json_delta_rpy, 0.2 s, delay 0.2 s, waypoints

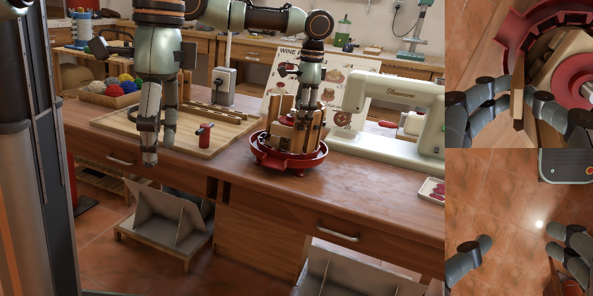R 246 -271 278, 0 -9 -100, -5 99 -9, 54, tips 0 -36 145, 12 35 146, -12 35 146. L 522 229 175, 0 -4 -100, -12 99 -4, 7, tips 0 11 145, 12 -13 146, -12 -13 147. Base. Camera 345 -691 470, -3 91 -41, 99 6 8

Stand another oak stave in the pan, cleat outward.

{"right": {"position": {"x": 0.1, "y": 0.7, "z": 0.2}, "rotation": {"roll": -0.1, "pitch": -0.1, "yaw": 0.0}, "grip": 0.44, "thumb": {"thumb_x": 0.0, "thumb_y": -0.1, "thumb_z": 0.6}, "index": {"index_x": 0.0, "index_y": -0.1, "index_z": 0.4}, "middle": {"middle_x": 0.0, "middle_y": -0.1, "middle_z": 0.4}}, "left": {"position": {"x": -2.7, "y": 3.5, "z": 30.4}, "rotation": {"roll": -0.5, "pitch": -0.3, "yaw": -0.1}, "grip": 0.11, "thumb": {"thumb_x": 0.0, "thumb_y": 4.2, "thumb_z": 0.4}, "index": {"index_x": 0.0, "index_y": -3.8, "index_z": 0.3}, "middle": {"middle_x": 0.0, "middle_y": -3.9, "middle_z": 0.2}}, "base": {"forward": 0.0, "left": 0.3, "turn_left": 0.0}}
